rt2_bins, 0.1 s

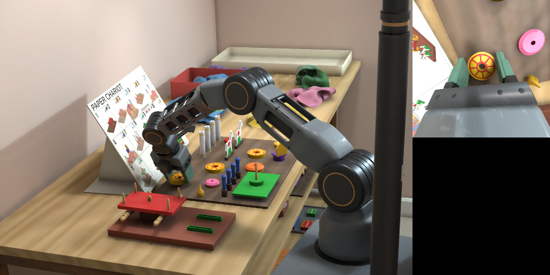R 623 -190 38, 0 -46 -89, -100 1 0, 55. Base. Camera -351 1333 815, 47 -81 -35, -87 -48 -5

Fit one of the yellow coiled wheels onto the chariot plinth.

0 128 129 132 133 129 128 119 128 128 128
